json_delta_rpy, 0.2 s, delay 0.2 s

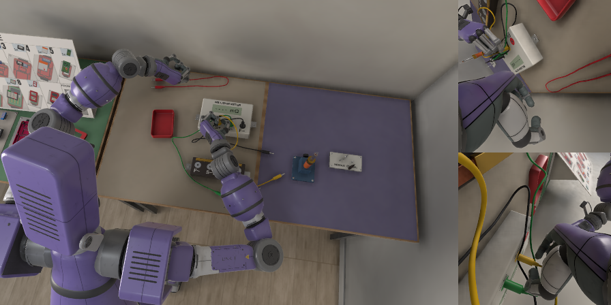R 590 -276 83, 90 -27 -33, 29 96 0, 9, tips 17 30 107, 17 66 108, 7 42 72, -10 40 66. L 745 -124 148, 86 -37 -35, 50 71 49, 10, tips 18 -29 107, 18 -65 108, 7 -43 74, -10 -40 66. Base. Camera 121 -371 1068, 33 4 -94, 14 -99 1

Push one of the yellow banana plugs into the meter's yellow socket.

{"right": {"position": {"x": 0.0, "y": 0.0, "z": 0.7}}}
